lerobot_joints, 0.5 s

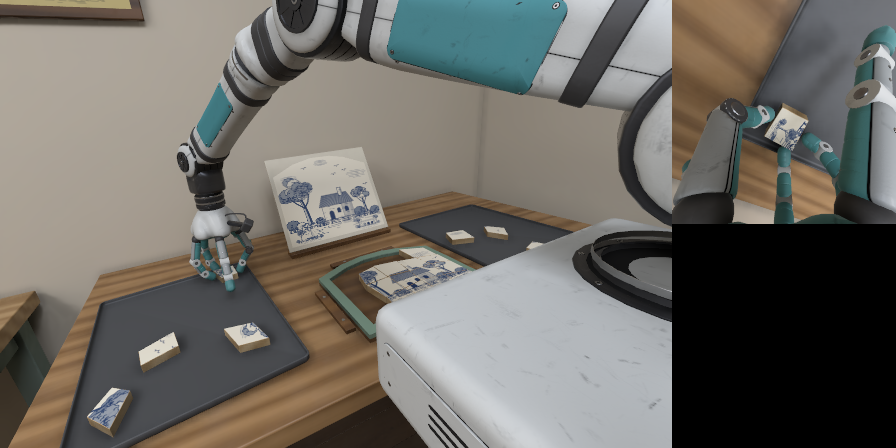R joints -25 60 61 0 59 -46, 692 292 23, 0 1 -100, 33 94 1, 48, tips 0 -32 146, 111 -36 131, 19 26 147, -19 26 146, -113 -37 129. Torso joints 692. Base. Camera -8 317 341, 86 -38 -34, -43 -90 -9
{"j1.pos": -24.6, "j2.pos": 60.1, "j3.pos": 60.8, "j4.pos": 0.3, "j5.pos": 58.6, "j6.pos": -46.4, "grip.pos": 30, "thumb_x.pos": 0.0, "thumb_y.pos": -31.6, "thumb_z.pos": 146.4, "index_x.pos": 110.6, "index_y.pos": -35.8, "index_z.pos": 131.3, "middle_x.pos": 18.6, "middle_y.pos": 25.8, "middle_z.pos": 146.5, "ring_x.pos": -18.9, "ring_y.pos": 26.1, "ring_z.pos": 146.4, "little_x.pos": -112.9, "little_y.pos": -36.7, "little_z.pos": 129.1, "t1.pos": 691.9, "forward.pos": 0.0, "left.pos": 0.0, "turn_left.pos": 0.0}

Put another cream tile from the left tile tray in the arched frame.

{"j1.pos": -24.6, "j2.pos": 60.5, "j3.pos": 60.4, "j4.pos": 0.3, "j5.pos": 58.7, "j6.pos": -46.4, "grip.pos": 24, "thumb_x.pos": 0.0, "thumb_y.pos": -26.8, "thumb_z.pos": 146.2, "index_x.pos": 112.6, "index_y.pos": -36.8, "index_z.pos": 129.3, "middle_x.pos": 18.0, "middle_y.pos": 23.7, "middle_z.pos": 146.5, "ring_x.pos": -14.7, "ring_y.pos": 21.1, "ring_z.pos": 146.3, "little_x.pos": -111.9, "little_y.pos": -36.7, "little_z.pos": 129.1, "t1.pos": 691.9, "forward.pos": -0.1, "left.pos": -0.2, "turn_left.pos": 0.0}
